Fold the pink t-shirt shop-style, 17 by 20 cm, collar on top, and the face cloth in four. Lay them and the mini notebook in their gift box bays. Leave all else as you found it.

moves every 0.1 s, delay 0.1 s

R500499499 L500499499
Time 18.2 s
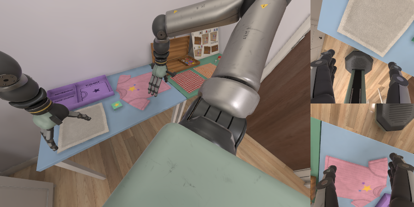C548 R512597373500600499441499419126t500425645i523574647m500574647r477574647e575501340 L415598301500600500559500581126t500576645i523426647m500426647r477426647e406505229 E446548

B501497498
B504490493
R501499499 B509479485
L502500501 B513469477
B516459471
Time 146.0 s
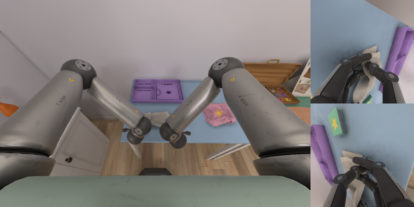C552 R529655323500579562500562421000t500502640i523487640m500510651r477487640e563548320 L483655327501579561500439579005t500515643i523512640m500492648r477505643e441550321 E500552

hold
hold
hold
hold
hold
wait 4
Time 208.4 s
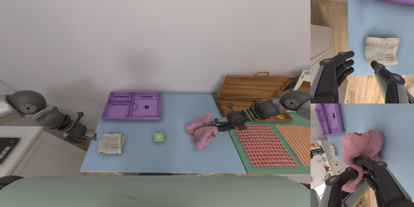C552 R582626311431572500572569500002t500485643i523492641m500504648r477494643e650549240 L415636298509600500600491500041t500530645i523472647m500472646r477472646e359545248 E500552

R490487501500500504500
R490487501500500505500
R490487501500500505500
R489488501500500504500
R489488502500500504500
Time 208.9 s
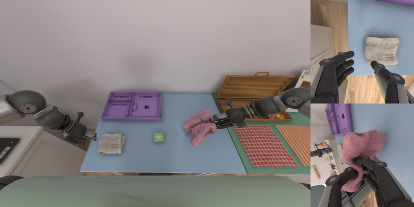C552 R577620312426567500567574500002t500485643i523491641m500504648r477493643e650549240 L415636298509600500600491500041t500530645i523472647m500472646r477472646e359545248 E500552

R489489502500500505500
R489490502500500505500
R489491502501500504500
R488491502
R488491502500500502500
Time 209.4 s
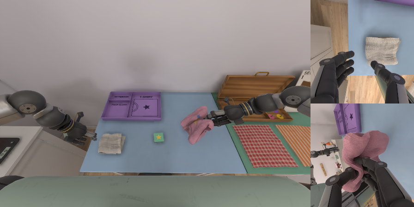C552 R571614314421561500561579500002t500485643i523491641m500504648r477493643e650549241 L415636298509600500600491500041t500530645i523472647m500472646r477472646e359545248 E500552

R487491504
R488492505500500502500
R488492505
R487493505
R487493506501500502500
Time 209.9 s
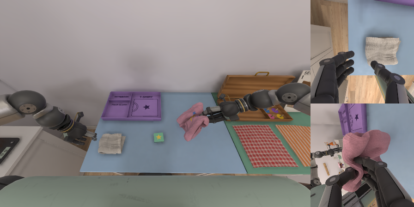C552 R564610317420560500560580500002t500485643i523491641m500504648r477493643e649548246 L415636298509600500600491500041t500530645i523472647m500472646r477472646e359545248 E500552

R487494506
R488494506500500501500
R489495506500500501500
R491496505
R493497503500500501500e498495507
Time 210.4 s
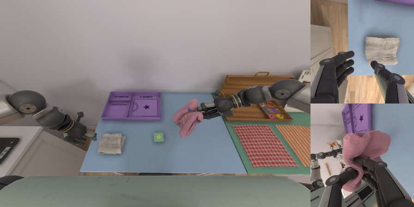C552 R558607320418558500558582500002t500485643i523491641m500504648r477493643e649547250 L415636298509600500600491500041t500530645i523472647m500472646r477472646e359545248 E500552

hold
hold
hold
R500499499
hold
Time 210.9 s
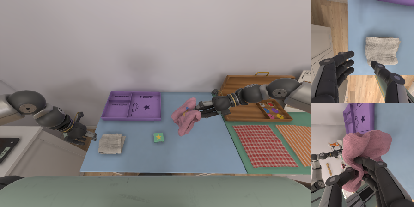C552 R556607321418557500557582500002t500485643i523491641m500504648r477493643e648546252 L415636298509600500600491500041t500530645i523472647m500472646r477472646e359545248 E500552

hold
hold
hold
hold
hold
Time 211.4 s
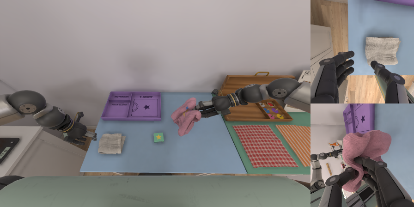C552 R556607321418557500557582500002t500485643i523491641m500504648r477493643e648546252 L415636298509600500600491500041t500530645i523472647m500472646r477472646e359545248 E500552

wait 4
R496499501
R492498504
R488497506
R486497507
R483496508
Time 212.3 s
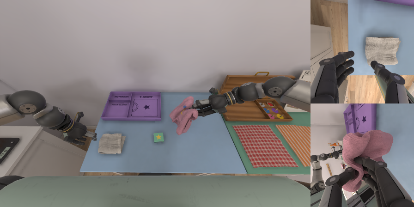C552 R552606324418557500557582500002t500485643i523491641m500504648r477493643e647545256 L415636298509600500600491500041t500530645i523472647m500472646r477472646e359545248 E500552

R481496510
R481496510
R481496510
R480496510
R480497509
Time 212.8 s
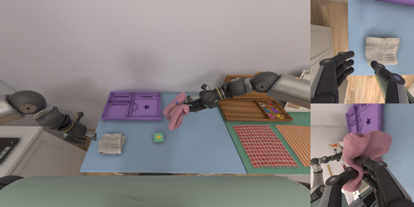C552 R541604330418557500557582500002t500485643i523491641m500504648r477493643e644544267 L415636297509600500600491500041t500530645i523472647m500472646r477472646e359545248 E500552

R481497509
R481497510
R481497510
R481497509
R481498509
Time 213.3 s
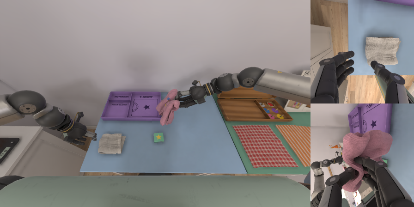C552 R531603335418557500557582500002t500485643i523491641m500504648r477493643e639543277 L415636297509600500600491500041t500530645i523472647m500472646r477472646e359545248 E500552

R481499509
R481498510
R481498510e488498518
R480498509e487498518
R481499509e485498518
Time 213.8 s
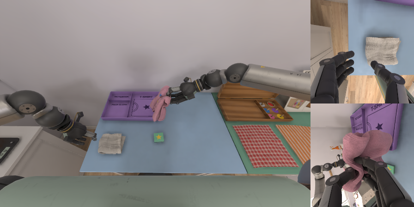C552 R520603341418558500558582500002t500485643i523491641m500504648r477493643e632542286 L415636297509600500600491500041t500530645i523472647m500472646r477472646e360545247 E500552

R481499510
R481499510501501501500
R480499509
R480499509
R480500510
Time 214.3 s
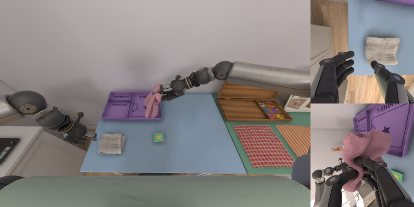C552 R509603347418557500557582500002t500485643i523491641m500504648r477493643e625543295 L415636297509600500600491500041t500530645i523472647m500472646r477472646e360545248 E500552

R480500510
R480500510
R480500510500500501500
R481500510
R481500510
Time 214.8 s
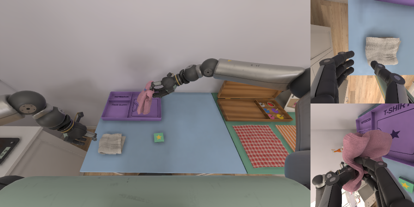C552 R498604353418557500557582500002t500485643i523491641m500504648r477493643e616544303 L415636297509600500600491500041t500530645i523472647m500472646r477472646e360545247 E500552

R481500510
R480500509
R481500509
R481501509
R482501508
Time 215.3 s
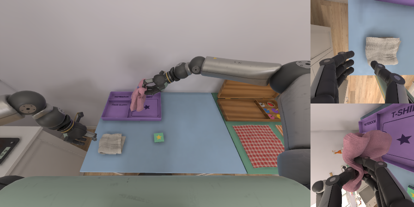C552 R487605359418557500557582500002t500485643i523491641m500504648r477493643e606545310 L415636297509600500600491500041t500530645i523472647m500472646r477472646e360545247 E500552

R482501507500500501500
R483501507
R484502507
R483503506
R483505506500501501500
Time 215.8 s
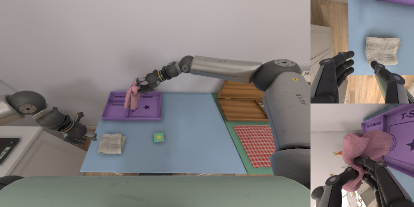C552 R477606363417556500556583500002t500485643i523491641m500504648r477493643e596547314 L415636297509600500600491500041t500530645i523472647m500472646r477472646e360545247 E500552

R482509506500501502500
R483513506
R484516505501500502500
R487518503
R492519501500500501500
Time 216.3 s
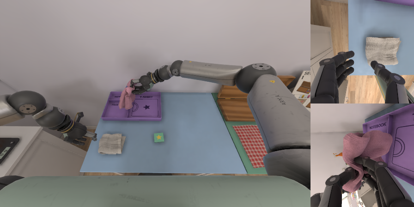C552 R468613366416554500554584500002t500485643i523491641m500504648r477493643e588552317 L415636297509600500600491500041t500530645i523472647m500472646r477472646e360545247 E500552

R497518501
R500519499500500501500
R502519499
R503519499
R503518499
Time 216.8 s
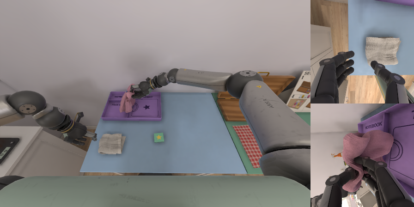C552 R467625367415553500553585500002t500485643i523491641m500504648r477493643e584560317 L415636297509600500600491500041t500530645i523472647m500472646r477472646e360545247 E500552

R502515498
R502511499
R502505499
hold
R501499499
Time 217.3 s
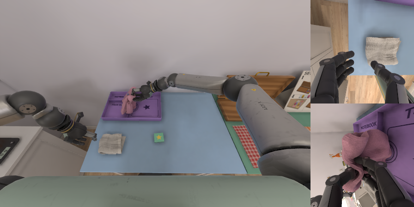C552 R467630367415553500553585500002t500485643i523491641m500504648r477493643e583563317 L415636297509600500600491500041t500530645i523472647m500472646r477472646e360545247 E500552

hold
hold
hold
hold
R502498499
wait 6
R502501499
R504503499
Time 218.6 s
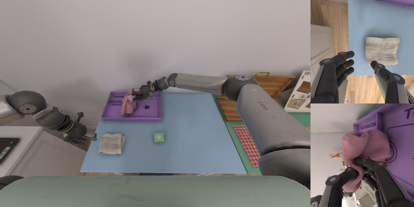C552 R468630367415553500553585500002t500485643i523491641m500504648r477493643e583563317 L415636297509600500600491500041t500530645i523472647m500472646r477472646e360545247 E500552

R506505499500500499500
R507505499
R507505499500500499500
R508506499500500498500
R510505499500500497500
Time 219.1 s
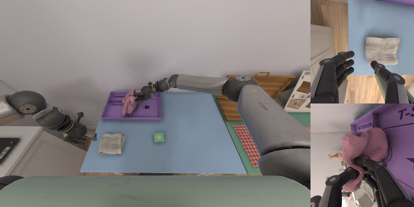C552 R470633367416555500555584500002t500485643i523491641m500504648r477493643e584563316 L415636297509600500600491500041t500530645i523472647m500472646r477472646e360545247 E500552

R511504499500500496500
R511503499500500496500
R511503499500500496500
R511502499500500496500e501490500
R512503499500500496500
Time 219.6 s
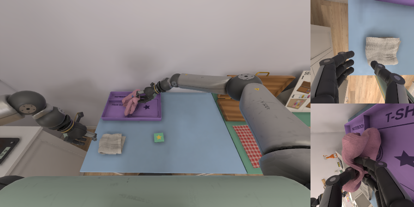C552 R476636367420561500561580500002t500485643i523491641m500504648r477493643e586560317 L415636297509600500600491500041t500530645i523472647m500472646r477472646e360545247 E500552

R511503499500500495500
R510504499500500494500
R509503498500500494500
R510504498500500493500
R510504499500500492500
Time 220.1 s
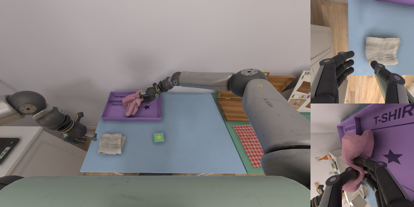C552 R481638367427568500568573499002t500485643i523491641m500504648r477493643e585555317 L415637297509600500600491500041t500530645i523472647m500472646r477472646e360545247 E500552

R509504499500500493500
R509504499500500493500
R508504499500500494500
R506503499501500495500
R505502499500500496500
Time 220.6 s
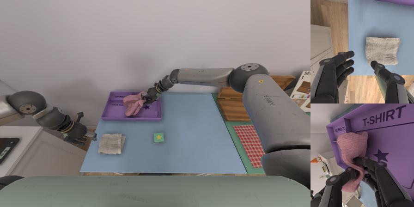C552 R486642367436577500577564499002t500485643i523491641m500505648r477493643e583552318 L415636297509600500600491500041t500530645i523472647m500472646r477472646e360545247 E500552

R503501499
R502500499
hold
hold
hold
hold
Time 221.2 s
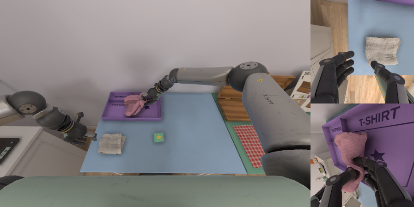C552 R487642367439579500579561499002t500486643i523491641m500505648r477493643e582551318 L415636297509600500600491500041t500530645i523472647m500472646r477472646e360545247 E500552

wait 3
R502500499501500499500
R504501499501500497500
R505502499500500496500
R506503499500500495500
R506503498500500494500
R507503499500500493500
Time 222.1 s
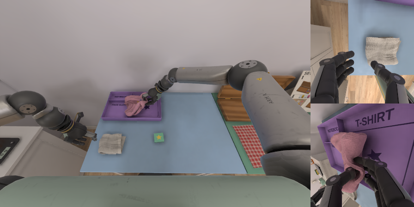C552 R489644367444583500583556500001t500486643i523491641m500505648r477493643e580549319 L415636297509600500600491500041t500530645i523472647m500472646r477472646e360545247 E500552

R508504499500500493500
R508505499500500493500t500520490
R508504499500500493500
R508504499500500493500
R508504498500500493500
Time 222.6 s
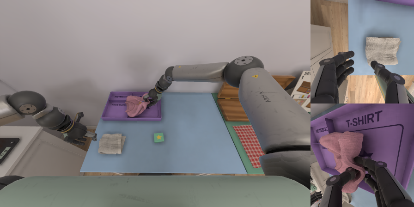C552 R493647367456590500590544500001t500486643i523491641m500505648r477493643e575546320 L415636297509600500600491500041t500530645i523472647m500472646r477472646e360545247 E500552

R508505498500500492500
R508505499500500492500
R507504499500500492500
R507504499500500491500i500498500
R507504499500500491500
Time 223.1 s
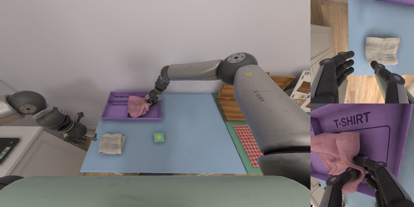C552 R497650367469595500595531500001t500486643i523491641m500505648r477493643e568544320 L415636297509600500600491500041t500530645i523472647m500472646r477472646e360545247 E500552

R507504499500500492500
R507504499500500493500i500498499
R506503499500500495500
R504502498500500496500
Ri500498499
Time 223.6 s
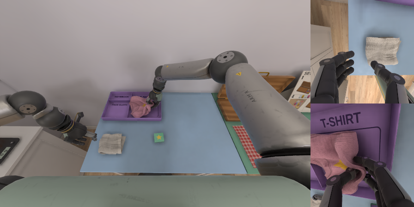C552 R500652367481598500598519500001t500487643i523491641m500505648r477493643e562543320 L415636297509600500600491500041t500530645i523472647m500472646r477472646e360545247 E500552

R502499499
hold
hold
hold
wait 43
R501499499500501500500
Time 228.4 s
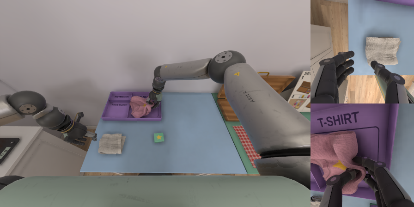C552 R501652367483598500598517500001t500487643i523490641m500505648r477493643e561543320 L415636297509600500600491500041t500530645i523472647m500472646r477472646e360545247 E500552

R502499498500502500500
R502500497500503499500
R502499497500504499500
R502499497499505499500
R503499497499506499500
